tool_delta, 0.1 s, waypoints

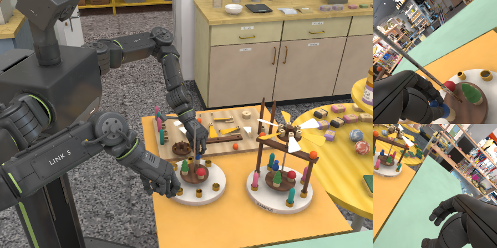R -64 575 588, 0 100 0, 100 0 -9, 30, tips 12 18 104, 20 61 105, 6 60 105, -8 34 55, -18 33 50. L 30 789 1003, 6 99 -9, -63 11 77, 5, tips 12 -31 104, 20 -46 105, 5 -52 105, -8 -35 49, -18 -34 45. Base. Camera 909, 0 56 83, 100 1 0

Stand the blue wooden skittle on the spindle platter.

R500500500500501501499t500500500i500499500m500500500r500500499l501500499 L497504504502503500495t500493498i500502499m500507497r499499499l500500499 B500500500
